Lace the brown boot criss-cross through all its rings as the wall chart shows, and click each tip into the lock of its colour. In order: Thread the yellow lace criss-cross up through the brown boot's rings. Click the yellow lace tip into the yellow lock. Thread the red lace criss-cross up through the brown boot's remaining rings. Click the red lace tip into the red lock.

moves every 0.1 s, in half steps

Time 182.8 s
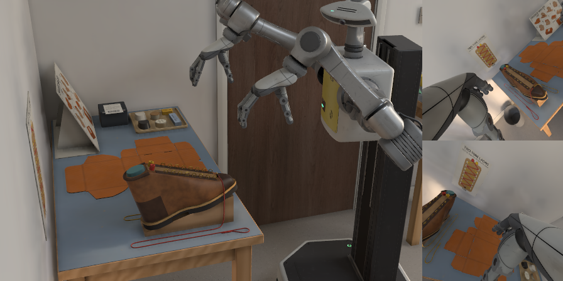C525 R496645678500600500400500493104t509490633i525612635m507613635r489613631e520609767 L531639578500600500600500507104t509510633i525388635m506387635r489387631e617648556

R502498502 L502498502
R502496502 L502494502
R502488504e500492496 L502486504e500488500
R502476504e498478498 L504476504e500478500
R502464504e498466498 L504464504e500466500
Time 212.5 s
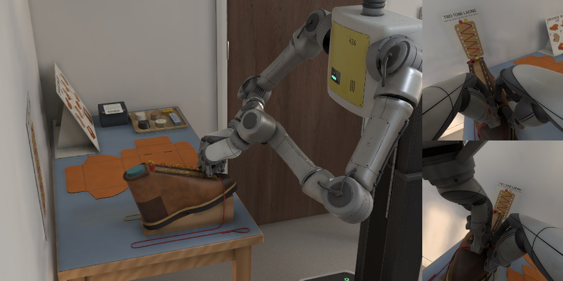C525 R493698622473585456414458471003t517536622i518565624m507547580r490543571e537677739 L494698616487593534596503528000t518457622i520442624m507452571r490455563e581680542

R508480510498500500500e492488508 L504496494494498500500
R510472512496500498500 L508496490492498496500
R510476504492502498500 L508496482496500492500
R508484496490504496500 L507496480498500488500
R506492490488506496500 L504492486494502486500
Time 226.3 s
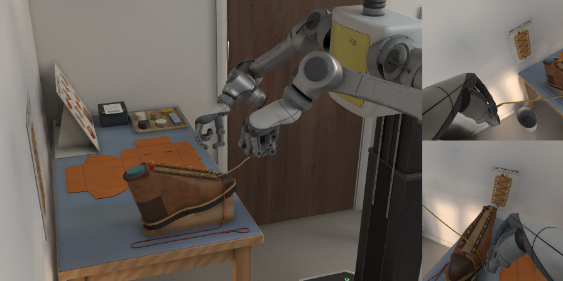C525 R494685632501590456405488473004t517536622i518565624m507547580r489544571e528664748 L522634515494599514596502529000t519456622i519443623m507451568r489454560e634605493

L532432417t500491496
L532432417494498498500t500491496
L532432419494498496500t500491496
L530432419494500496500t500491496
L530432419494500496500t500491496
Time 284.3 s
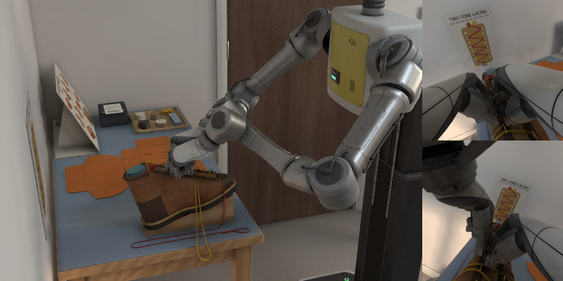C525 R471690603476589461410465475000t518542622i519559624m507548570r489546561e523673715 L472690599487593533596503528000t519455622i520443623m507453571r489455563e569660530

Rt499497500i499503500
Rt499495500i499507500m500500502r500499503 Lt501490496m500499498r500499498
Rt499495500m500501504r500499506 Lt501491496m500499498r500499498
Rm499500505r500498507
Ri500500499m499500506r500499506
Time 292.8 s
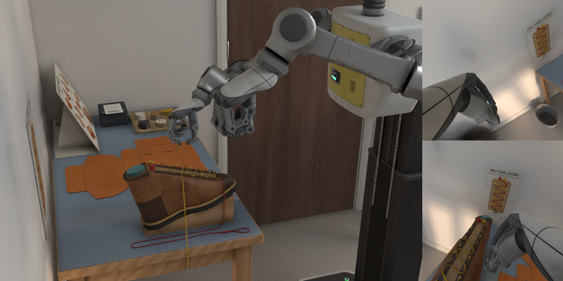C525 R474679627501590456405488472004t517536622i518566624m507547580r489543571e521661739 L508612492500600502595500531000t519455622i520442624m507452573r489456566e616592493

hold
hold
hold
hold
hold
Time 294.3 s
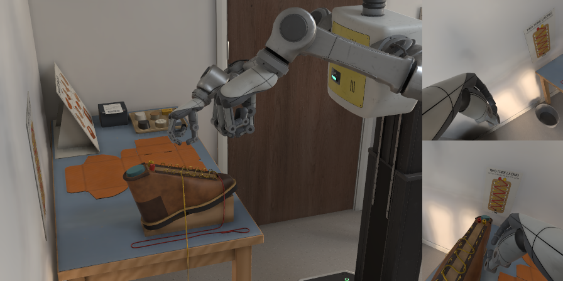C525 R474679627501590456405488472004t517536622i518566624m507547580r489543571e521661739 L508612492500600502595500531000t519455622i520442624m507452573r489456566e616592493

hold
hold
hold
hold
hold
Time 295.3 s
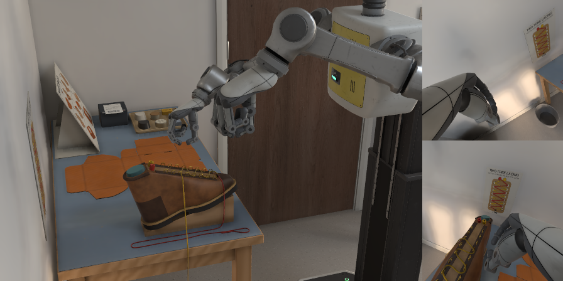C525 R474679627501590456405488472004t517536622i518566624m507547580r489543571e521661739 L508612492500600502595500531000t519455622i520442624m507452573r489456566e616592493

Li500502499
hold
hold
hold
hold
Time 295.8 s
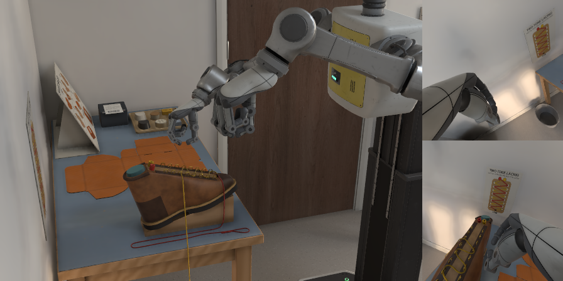C525 R474679627501590456405488472004t517536622i518566624m507547580r489543571e521661739 L508612492500600502595500531000t519455622i520442624m507452573r489456566e616592493

hold
hold
hold
hold
hold
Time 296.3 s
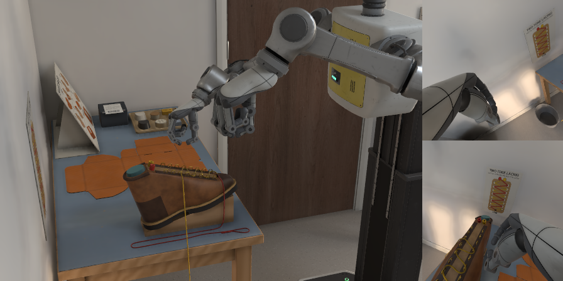C525 R474679627501590456405488472004t517536622i518566624m507547580r489543571e521661739 L508612492500600502595500531000t519455622i520442624m507452573r489456566e616592493

hold
hold
hold
hold
hold
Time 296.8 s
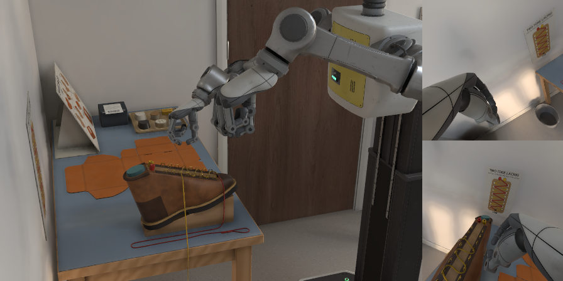C525 R474679627501590456405488472004t517536622i518566624m507547580r489543571e521661739 L508612492500600502595500531000t519455622i520442624m507452573r489456566e616592493

hold
hold
hold
hold
hold
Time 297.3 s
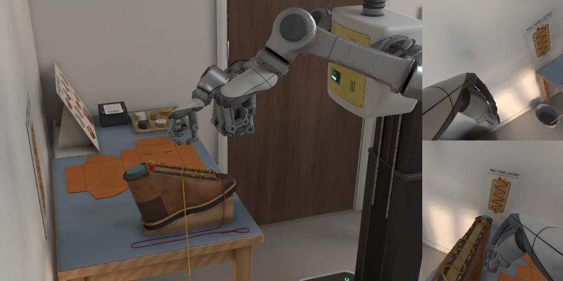C525 R474679627501590456405488472004t517536622i518566624m507547580r489543571e521661739 L508612492500600502595500531000t519455622i520442624m507452573r489456566e616592493

hold
hold
hold
hold
hold
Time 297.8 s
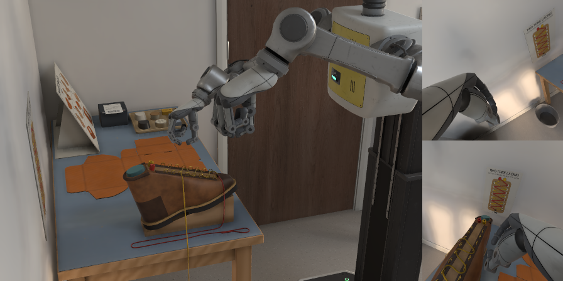C525 R474679627501590456405488472004t517536622i518566624m507547580r489543571e521661739 L508612492500600502595500531000t519455622i520442624m507452573r489456566e616592493

hold
hold
hold
hold
L498512516504500502500t500499499i500501499m500500501
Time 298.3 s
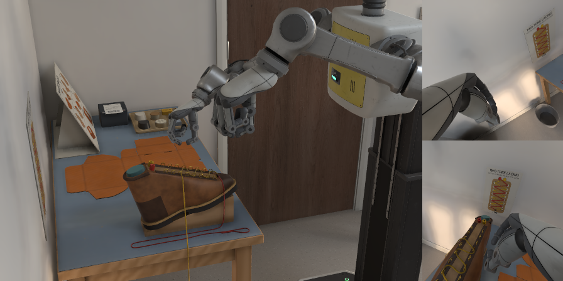C525 R474679627501590456405488472004t517536622i518566624m507547580r489543571e521661739 L508612492500600502595500531000t519455622i520442624m507452573r489456566e616592493

L493530530510500504500t500503499i500497499m500500502r500500502
L485550546516502506500t499508500i499493500m500499504r500501504e498518498
L481562557520502505500t499510500i499491501m500499504r500501505
L480574567524500507500m500500502
L478578571526500509500i499497500m500500502
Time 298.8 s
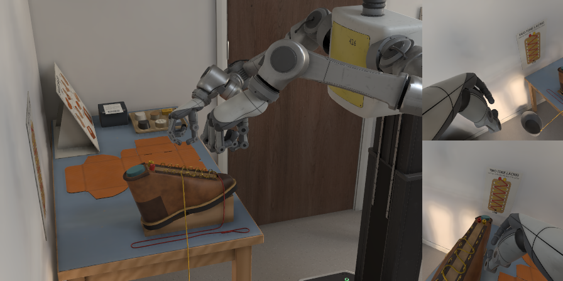C525 R473679627501590456405488472004t517536622i518566624m507547580r489543571e521661739 L502628506495598519595499530007t517465622i519433624m507452577r489457571e616598492

L478580571526500509500t500501500i499500500m500501503
L476582571526500509500m500500502
L476582571524500509500t500499500m500501501
L476582571524500509500
L478582573526502509500
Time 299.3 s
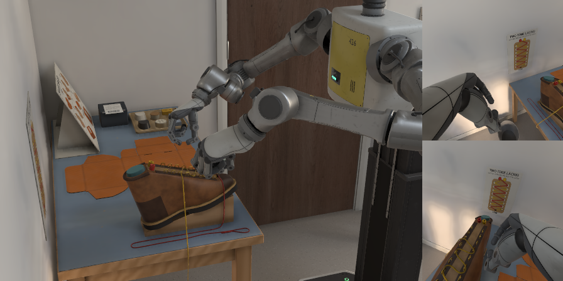C525 R473679627501590456405488472004t517536622i518566624m507547580r489543571e521661739 L495650525488591541595499530006t517465622i518433624m507453580r489457571e614613493

L478582573526502509500
L478582571526500509500
L476584571526500509500
L476584573526500509500
L476584573524500509500
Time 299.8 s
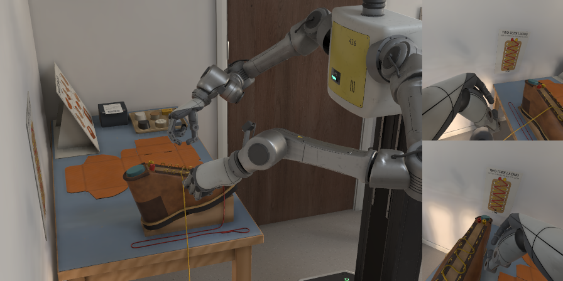C525 R474679627501590456405488472004t517536622i518566624m507547580r489543571e521661739 L488672544482577561596499528005t517465622i518433624m507453580r489457571e609635497

L476584573524500509500
L478584573524500507500
L478584571526500507500
L476584571526498509500
L476584573524498509500t500499500
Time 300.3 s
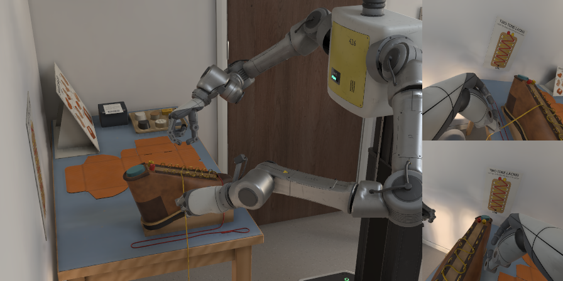C525 R473679627501590456405488472004t517536622i518566624m507547580r489543571e521661739 L482694564478559577596499528005t517465622i518433624m507453580r489457571e605659510

L476584571524500509500
L478576565522500509500e469546549
L481566557520498507500e467530539
L485548540514498506500e471518527
L491532526508500504500
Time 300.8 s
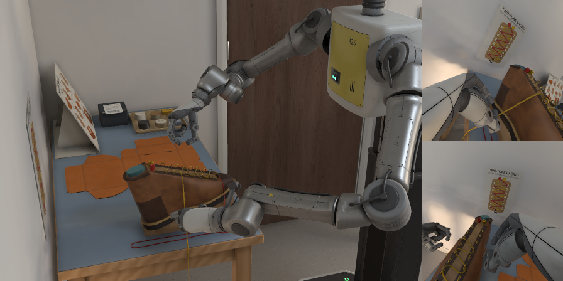C525 R473679627501590456405488472004t517536622i518566624m507547580r489543571e521661739 L476711579475543587596500528005t517464622i518433624m507453580r489457571e598670521

L496514514
L500502504
hold
hold
hold
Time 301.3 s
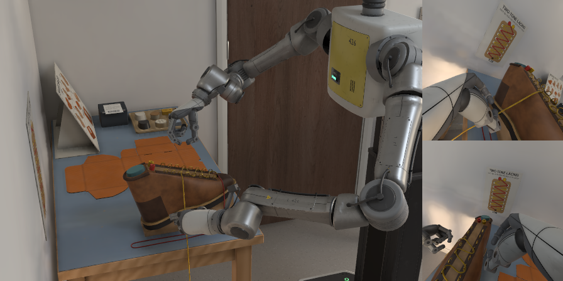C525 R474679627501590456405488472004t517536622i518566624m507547580r489543571e521661739 L476712579475542587596500528005t517464622i518433624m507453580r489457571e597671522

L502498502
L502500504
L498504516
L495510530
L493514538502498500500
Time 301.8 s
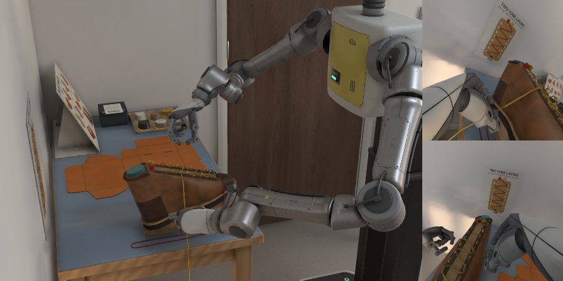C525 R473679627501590456405488472004t517536622i518566624m507547580r489543571e521661739 L475714583475542587596500528005t517464622i518433624m507453580r489457571e596673524

L491516536
L493514532
L495510528500500500500
L498506516
hold
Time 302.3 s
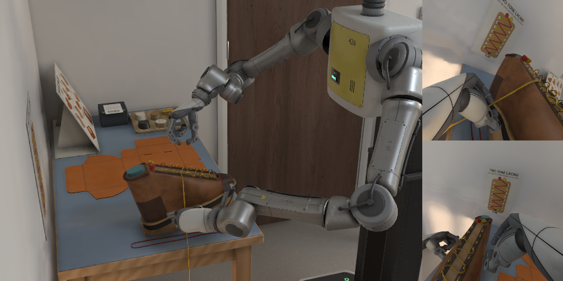C525 R473679627501590456405488472004t517536622i518566624m507547580r489543571e521661739 L473717590475542587596500528005t517464622i518433624m507453580r489457571e594679531

hold
hold
hold
hold
hold
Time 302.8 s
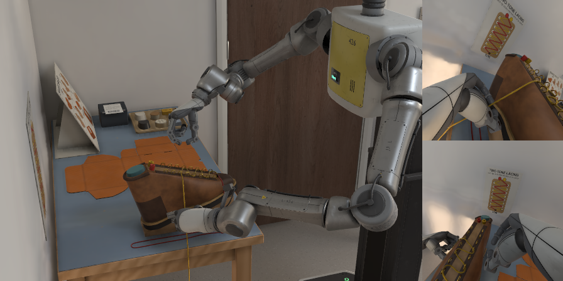C525 R473679627501590456405488472004t517536622i518566624m507547580r489543571e521661739 L473717590474542587596500528005t517464622i518433624m507453580r489457571e595679531

L502498500
hold
hold
Li500499500
Lt500497500i500503500
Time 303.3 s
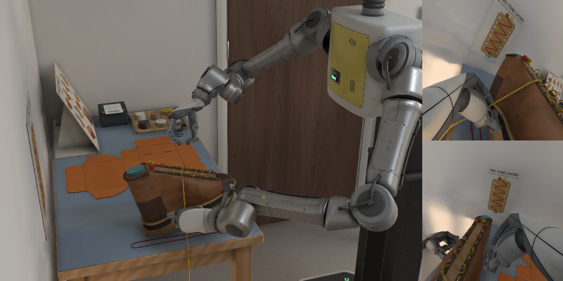C525 R473679627501590456405488472004t517536622i518566624m507547580r489543571e521661739 L473717589474542587596500528005t517464622i518433624m507453580r489457571e594679531

Lt501496500i501504500
Lt501496500
Lt501496501i501504500
Lt501496501i500504500
Lt501495500i500504500
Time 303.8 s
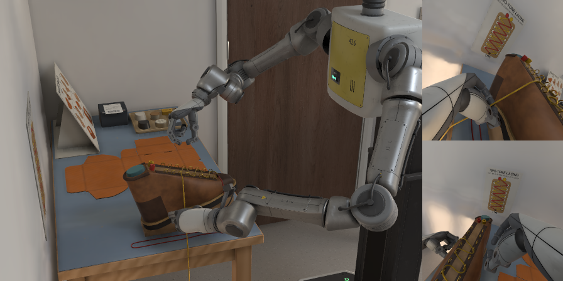C525 R473679627501590456405488472004t517536622i518566624m507547580r489543571e521661739 L473717589474542587596500528000t518457623i519439624m507453580r489457571e594679531

Li500504500
Lt500499500i500502500
Lt501496499i501502498
Lt501492497i501506496m500500497r500499497
Lt502489496i502509495r500500497
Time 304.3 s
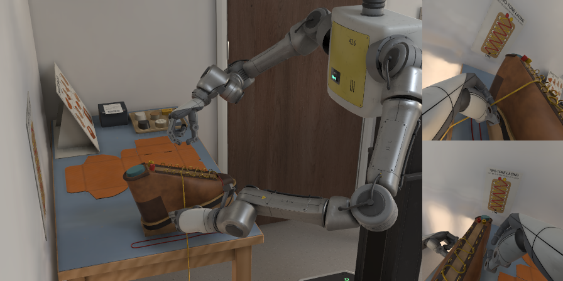C525 R473679627501590456405488472004t517536622i518566624m507547580r489543571e521661739 L473717589474542587596500528000t519453622i520441623m507453579r489457570e594679531

Lt500497499i500503499m500500496r500500497
Lt500499499i500501499m500500497r500500497
Lm500500497r500500497
Lm500500497r500499498
hold
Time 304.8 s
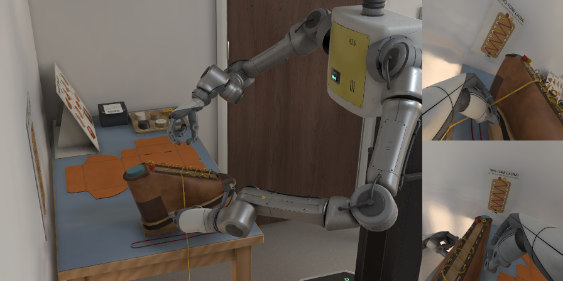C525 R473679627501590456405488472004t517536622i518566624m507547580r489543571e521661739 L473717589474542587596500528000t519454622i519441623m507453573r489456565e594679531

Lm500499500
hold
Lm500500501
hold
hold
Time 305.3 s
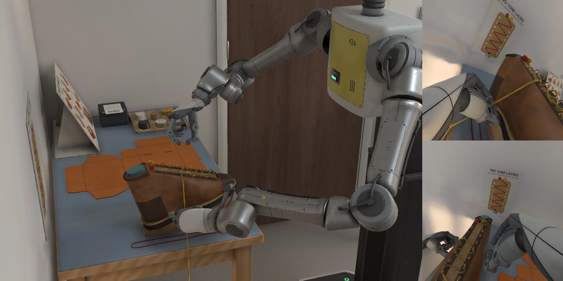C525 R473679627501590456405488472004t517536622i518566624m507547580r489543571e521661739 L473717589474542587596500528000t519454622i519440623m507453574r489456565e594679531

hold
hold
hold
hold
hold
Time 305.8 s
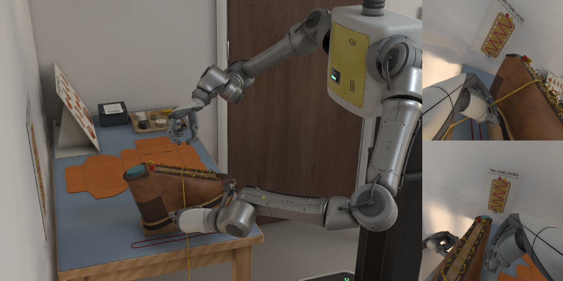C525 R473679627501590456405488472004t517536622i518566624m507547580r489543571e521661739 L473717589474542587596500528000t519454622i519440623m507453574r489456565e594679531

hold
hold
hold
hold
hold
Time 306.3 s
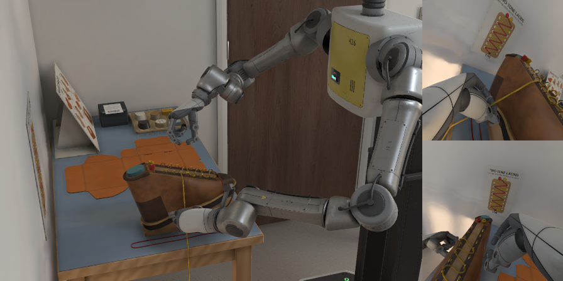C525 R473679627501590456405488472004t517536622i518566624m507547580r489543571e521661739 L473717589474542587596500528000t519454622i519440623m507453574r489456565e594679531

hold
hold
hold
hold
hold
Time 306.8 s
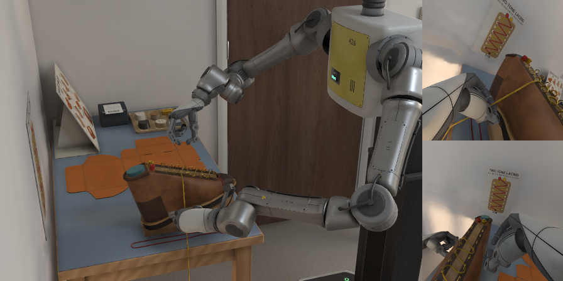C525 R473679627501590456405488472004t517536622i518566624m507547580r489543571e521661739 L473717589474542587596500528000t519454622i519440623m507453574r489456565e594679531

hold
hold
hold
hold
hold
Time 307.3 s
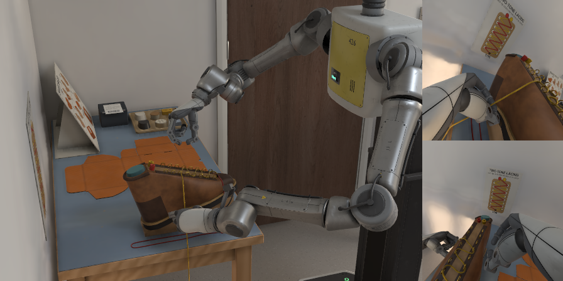C525 R473679627501590456405488472004t517536622i518566624m507547580r489543571e521661739 L473717589474542587596500528000t519454622i519440623m507453574r489456565e594679531

R501500520502500498500 L504488496494500498500
R499502540502500496500 L508478488486500494500
R496504566504500494500 L512468482478500493500
R492506586504500494500 L513464478474500493500t501495498i501506498
R491508598506500492500e524452581 L513460474472500493500t502491497i502510496m500499498r500499499
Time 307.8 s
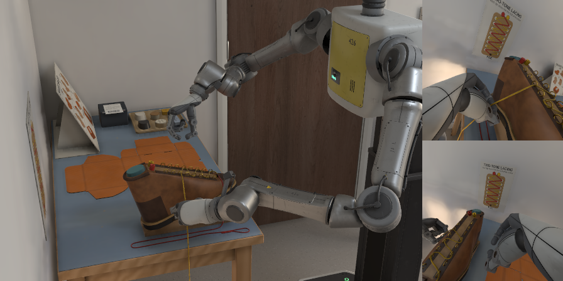C525 R472680642505591459404493472004t517536622i518566624m507547580r489543571e524657750 L475711584477557579596500528000t519453622i520441623m507453574r489455565e598680531

R489510604506500490500 L511460472472500493500m500500497r500499497
R489510606506500490500 L513458470470500491500m500500497
R489510606506500490500 L513454470470500491500t501491496i501509495m500500497r500499497
R489508608506500490500 L513448468472502493500t501491496i501510495
R489508606506500490500 L515444466474502493500t501491496m500499498
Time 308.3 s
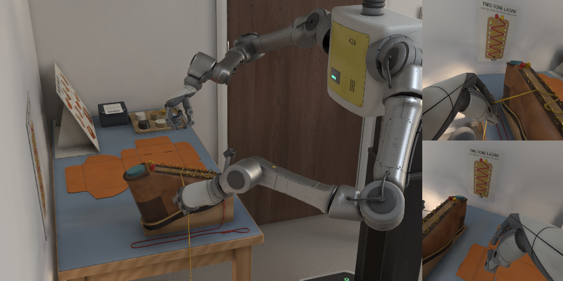C525 R469683670514592463404503472004t517536622i518566624m507547580r489543571e533641771 L478700575482577561596500528000t519453622i520442623m507452569r489454561e597673524

R489508606506500490500 L515440464474500493500t501491496
R489510606508500490500 L515440464476500493500t501491496r500500499
R489508606506500490500 L513440464478502493500t501491496
R491508604506500490500 L511438466480502493500t501491496
R490508594506500492500e517438524 L511438466482500492500t501491496
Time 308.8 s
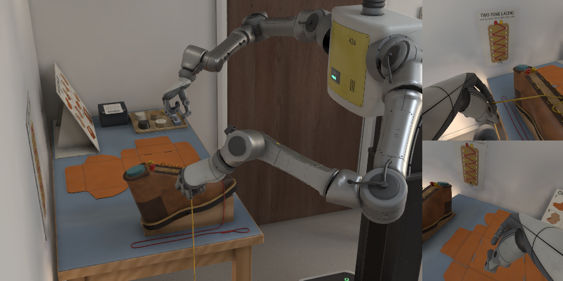C525 R467686696521592467405512472004t517536622i518566624m507547580r489543571e542624783 L481687566486588545596500528000t519453622i520442623m507452568r489454560e593661515

R492506582506500494500e512452516 L513438466484500494500t501491496
R496504560504500494500 L513438464484500494500t501491496
R499502538504500496500 L513438464484502494500t501491496
R500500518 L513438464486502494500t501491496
R500498506 L513440462486500496500t501491496
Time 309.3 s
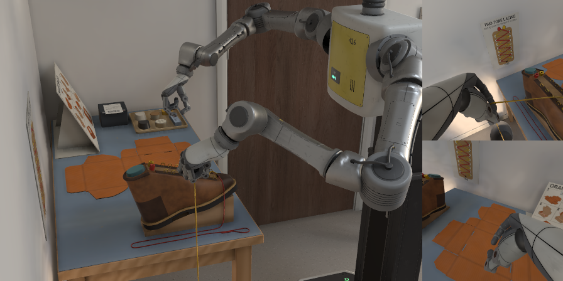C525 R465687710525592470405517472004t517536622i518566624m507547580r489543571e545615786 L484671557491594531596500528000t519453622i520442623m507452568r489454560e590647508

L515442458488500496500t501491496e495444476
L515444458488500496500t501491496e499444476
L515442454490500496500t501491496
L517444452490500496500t501491496
L519444445492500496500t501491496
